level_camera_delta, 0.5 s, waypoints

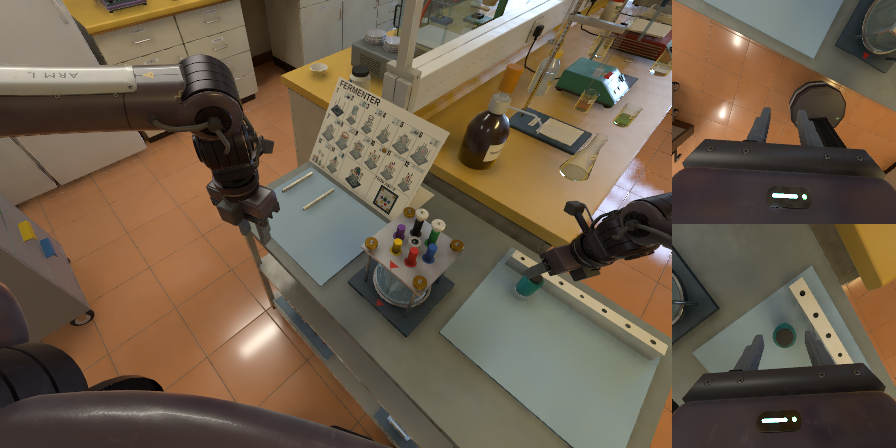R 474 620 365, -7 97 25, 97 0 25, 59. L -156 476 363, 0 100 0, 88 0 -47, 37. Base. Camera 748, 0 78 63, 100 0 0

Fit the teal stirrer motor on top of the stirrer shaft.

R500540500500500499500 L500500500 B500500500
